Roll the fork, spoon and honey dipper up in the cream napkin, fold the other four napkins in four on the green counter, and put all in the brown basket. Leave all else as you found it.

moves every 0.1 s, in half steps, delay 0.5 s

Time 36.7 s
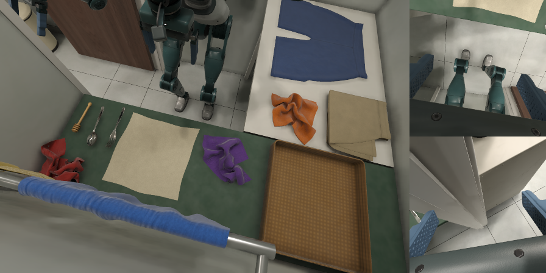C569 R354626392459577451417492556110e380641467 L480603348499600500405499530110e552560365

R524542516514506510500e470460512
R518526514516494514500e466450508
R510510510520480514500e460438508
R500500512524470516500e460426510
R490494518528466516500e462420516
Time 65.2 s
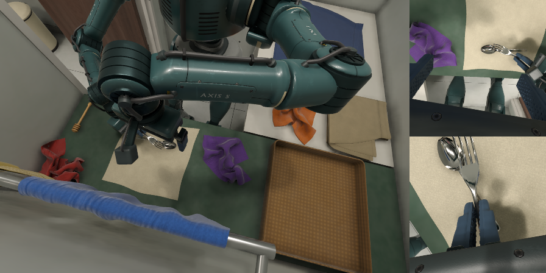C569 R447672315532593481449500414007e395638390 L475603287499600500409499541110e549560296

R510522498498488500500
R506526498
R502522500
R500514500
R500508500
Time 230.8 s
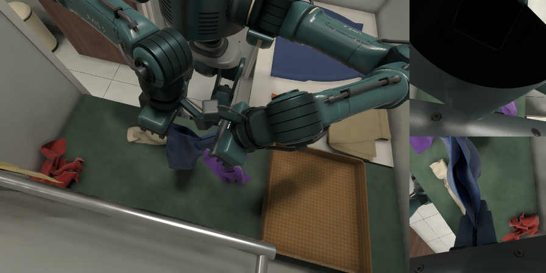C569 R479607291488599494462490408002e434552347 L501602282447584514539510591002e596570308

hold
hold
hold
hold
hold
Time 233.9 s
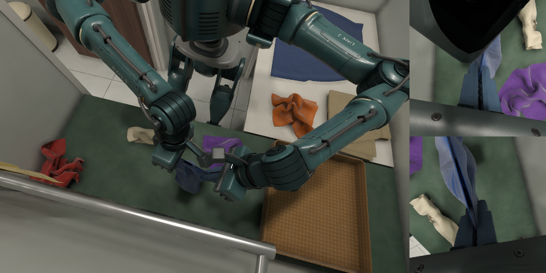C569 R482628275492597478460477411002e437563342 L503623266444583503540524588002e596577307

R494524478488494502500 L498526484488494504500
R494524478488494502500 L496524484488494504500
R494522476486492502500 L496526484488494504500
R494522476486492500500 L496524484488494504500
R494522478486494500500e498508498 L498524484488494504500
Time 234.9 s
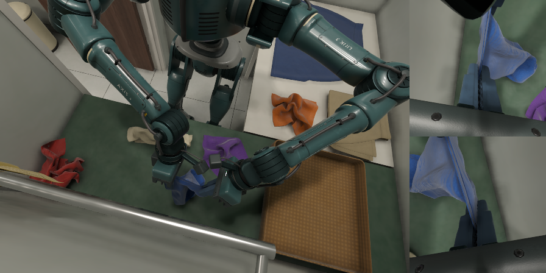C569 R478642262493589454473454416002e435570341 L501637257438575479527546585002e598581308

R492520476486494500500 L498524480488496502500
R490520474486496502500e496528498 L496524478488498502500
R490522472486498502500e494538500 L496524476486498502500
R490522472486500500500 L496526474486498502500
R490520474486500500500 L496524474488500504500
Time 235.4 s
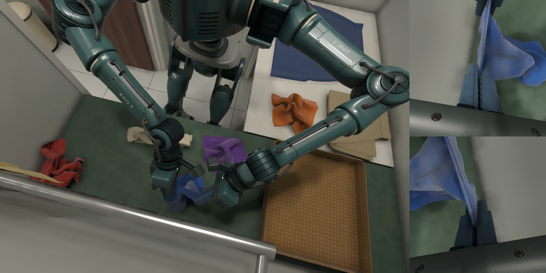C569 R477648256495582443479443421002e434576340 L499643253436570467521557579002e596583307

R492518476488500502500 L498522474490500502500
R492516478490500502500e502530500 L500518476490498502500e494510498
R492512482492500500500e496528502 L500514482492498502500e490516496
R492506488494500500500e496522502 L500510486494500500500e494514496
R496502494496500500500 L502506492
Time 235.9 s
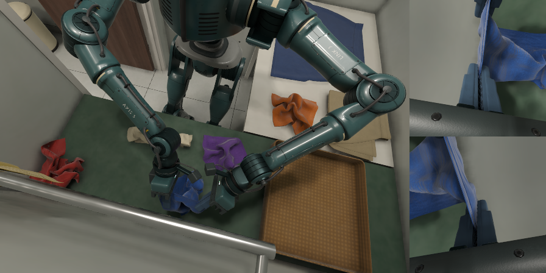C569 R475654249496574433481433428002e434585340 L497650247435563458519567572002e593588305

hold
L504500496500498500500
hold
L504500498500498500508
L504500498
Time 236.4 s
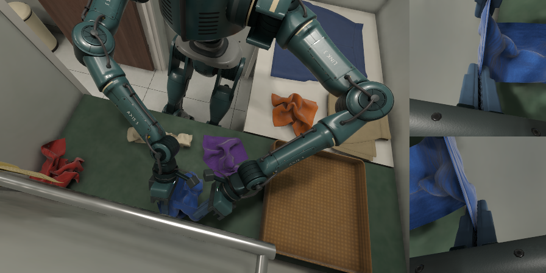C569 R474658245496569428483428432002e435591340 L496654242433559454518572567002e592591304

hold
hold
L500498500500500500520
L502496502
R500496500500500502500 L508494504500500500518
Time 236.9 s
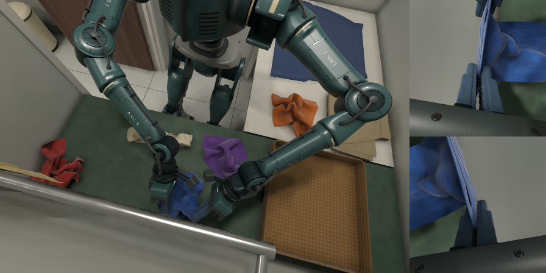C569 R474658245496569427483428433002e434591340 L497654242434559453517572567010e592591304

R500486506498500506500 L524482512
R500474514498502510500 L540470520500500500507
R500460522498502512500 L552462524
R500452526498500510500 L556460525502500500500
R500450526496494508500 L550466526506500502500
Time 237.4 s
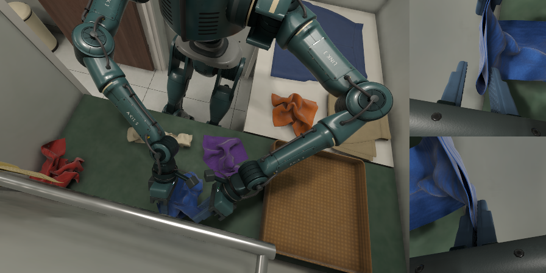C569 R474658245496569427483428433002e434591340 L498653242434559453517572567037e593591304

R502448526494484504500 L542474524510500504500
R502446528492478500500e452452516 L534480522512500508500
R500442532490474498500e448450520 L532480520514500508503
R500440536490474498500 L532480518514500508500
R498438536490472498500 L532482516514500508500
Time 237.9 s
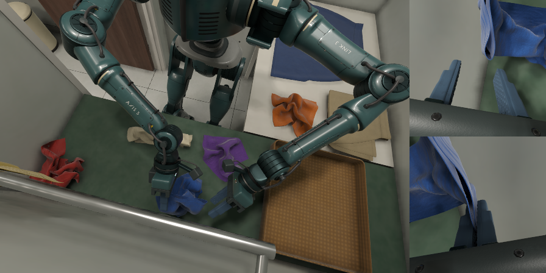C569 R474647250491566425490425435002e430581340 L511644249434559454516571568044e605585315

R496436536490472500500 L530484516516500510500
R496436538490474500500 L526486518516500510500
R496436538490474498500 L524486518514500508500
R496438536490472498500 L522488518514500508503
R496438536490472498500 L518490518514500508500
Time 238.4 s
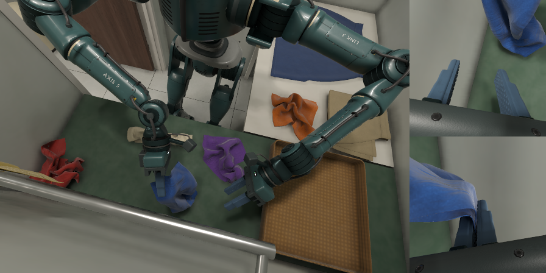C569 R474631259509559420504419441002e415569347 L520638254429559461511563577047e613585324

R498440534490474498500 L514492518514500508500
R498442532490474498500 L512492520514500508500
R498444530492474496500 L508494522512500508500
R500446528492474494500 L506494522508498508500
R500446528492474492500 L504496522504498508503
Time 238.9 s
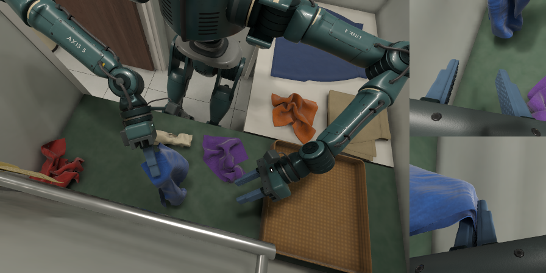C569 R473613269530551419517414452002e401560358 L527635259425558469506553585050e617586330

R500448528492474492500 L502496522504498506500
R502448528492474492500 L502496522504498506500
R502450526492474492500 L500494522504496506500
R500450526492472492500 L498496522504496506500
R500450526492472492500 L496496522504498506500
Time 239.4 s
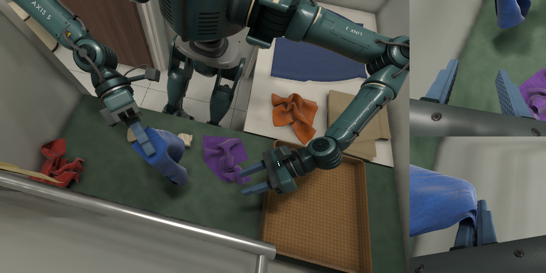C569 R473598278552542425523409464002e394551370 L529633265420555474502545589053e620587336

R502450526492474492500 L496496524504498508500
R502452524492474492500 L494496524504498508500
R500456524492474492500 L490498524504498506500
R500460522494476492500 L488498522504498506500
R500466518494480494500e492506502 L490498520504498504500
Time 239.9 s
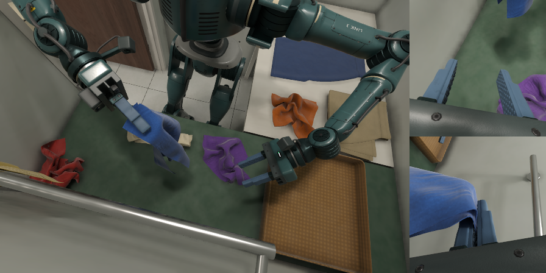C569 R473584285572532438523405478002e396539379 L529632271418551474497542591053e622588341

R500474512494484496500e488512500 L492500514502498504500
R500482508496490496500e490512498 L492500510
R500492504498494498500e494508498 L496500506502500502500
R502498502500498498500
hold
